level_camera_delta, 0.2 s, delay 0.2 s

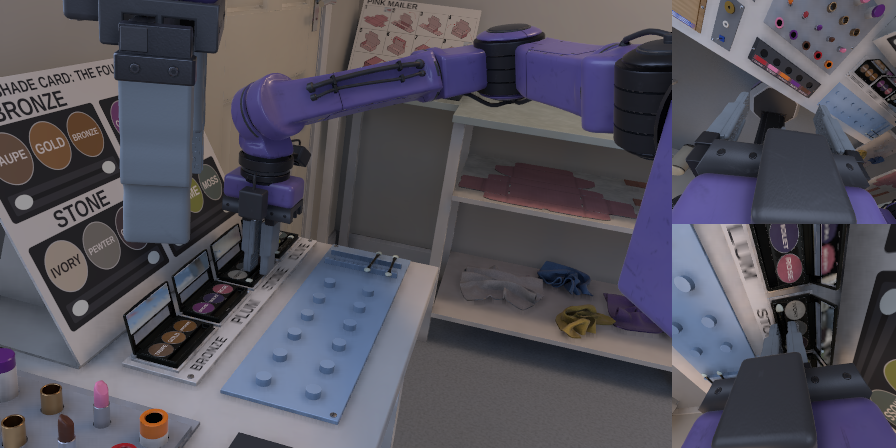R -65 388 811, 0 100 0, -96 0 28, 13. L -76 115 329, 0 100 0, -13 0 99, 94. Base. Camera 409, 4 37 93, 99 -10 0

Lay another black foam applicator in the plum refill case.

R506490502500500500511 L500500500 B500500500
